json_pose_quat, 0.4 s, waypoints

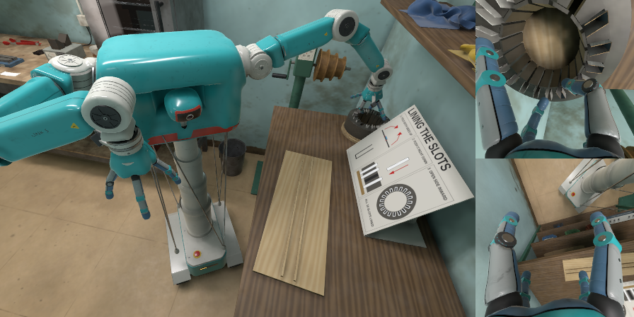R 401 -124 1185, 0 0 -100, 0 100 0, 126, tips 0 -73 123, 72 0 123, 0 72 123, -72 0 123. L 56 865 1004, -9 24 -97, 16 -95 -25, 33, tips 0 23 123, 96 0 108, 0 -23 123, -96 0 108. Base. Camera 767 -35 1605, -66 24 -71, 31 95 3
{"right": {"position": [0.401, -0.124, 1.185], "rotation": [0.001, 0.000, -1.000, 0.001], "gripper": 0.126, "thumb": [0.000, -0.073, 0.123], "index": [0.072, 0.000, 0.123], "middle": [0.000, 0.072, 0.123], "ring": [-0.072, 0.000, 0.123]}, "left": {"position": [0.056, 0.865, 1.004], "rotation": [0.124, -0.988, -0.086, 0.034], "gripper": 0.033, "thumb": [0.000, 0.023, 0.123], "index": [0.096, 0.000, 0.108], "middle": [0.000, -0.023, 0.123], "ring": [-0.096, 0.000, 0.108]}, "base": [0.000, 0.000, 0.000]}

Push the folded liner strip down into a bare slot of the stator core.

{"left": {"position": [0.055, 0.865, 1.001], "rotation": [0.125, -0.988, -0.086, 0.032], "middle": [0.000, -0.023, 0.124], "ring": [-0.096, 0.000, 0.109]}}
